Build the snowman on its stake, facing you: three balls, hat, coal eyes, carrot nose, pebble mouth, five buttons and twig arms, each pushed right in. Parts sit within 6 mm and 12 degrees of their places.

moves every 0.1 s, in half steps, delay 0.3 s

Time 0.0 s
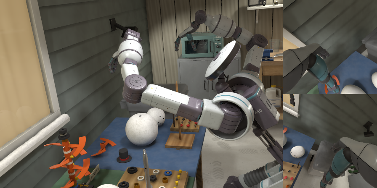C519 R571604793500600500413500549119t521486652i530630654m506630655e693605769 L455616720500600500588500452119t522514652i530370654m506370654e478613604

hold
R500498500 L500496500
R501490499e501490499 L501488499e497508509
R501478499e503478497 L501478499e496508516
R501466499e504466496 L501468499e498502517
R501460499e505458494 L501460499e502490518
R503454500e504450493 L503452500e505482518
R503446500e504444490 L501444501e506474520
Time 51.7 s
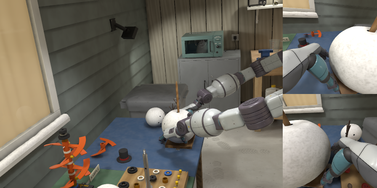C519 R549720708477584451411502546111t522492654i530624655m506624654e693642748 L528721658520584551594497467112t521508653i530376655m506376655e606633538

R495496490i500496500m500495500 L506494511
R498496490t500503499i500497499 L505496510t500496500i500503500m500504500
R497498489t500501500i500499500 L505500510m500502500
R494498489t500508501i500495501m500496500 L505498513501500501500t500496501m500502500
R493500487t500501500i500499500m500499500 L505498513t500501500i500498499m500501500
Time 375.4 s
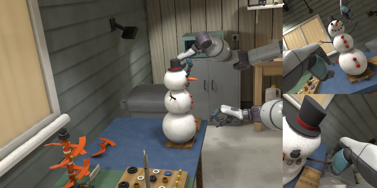C519 R559626719495598521409487539012t521535653i523582654m509554592e666630765 L589683630439572533571568483013t522465653i523419655m509446593e663620502

R580504573
R579504574
R577506573e577506564
R570504566
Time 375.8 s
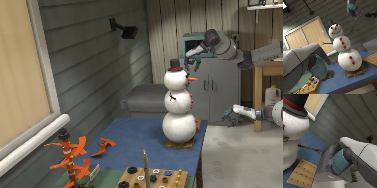C519 R575626734494598520409487539012t521535653i523582654m509554592e680634780 L601683627439572533571568483013t522465653i523419655m509446593e667618499

R557502551
R532502527
hold
hold
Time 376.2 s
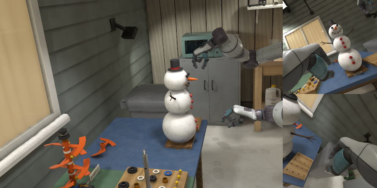C519 R590627748494598520409487539012t521535653i523582654m509554592e695636791 L601683627439572533571568483013t522465653i523419655m509446593e667618499

hold
hold
hold
R501500501
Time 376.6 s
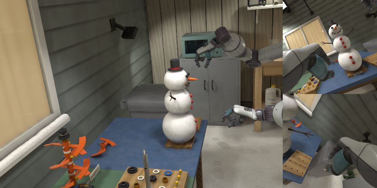C519 R592627750495598520409487539012t521535653i523582654m509554592e696636792 L600684627439572533571568483013t522465653i523419655m509446593e667618499

R503500503
L500500500
hold
hold
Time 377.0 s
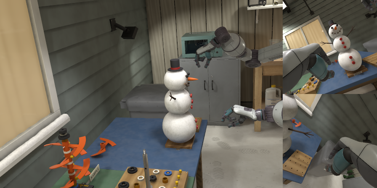C519 R593627750495598520409488539012t521535653i523582654m509554592e696636792 L601683627439572533571568483013t522465653i523419655m509446593e667618499

hold
hold
hold
hold
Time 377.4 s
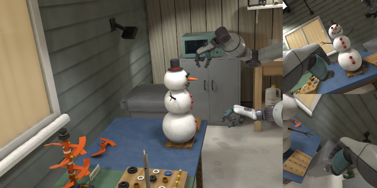C519 R593627750495598520409488539012t521535653i523582654m509554592e696636792 L601683627439572533571568483013t522465653i523419655m509446593e667618499

hold
hold
hold
hold
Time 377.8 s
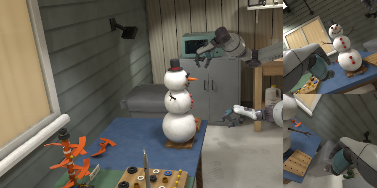C519 R593627750495598520409488539012t521535653i523582654m509554592e696636792 L601683627439572533571568483013t522465653i523419655m509446593e667618499

done
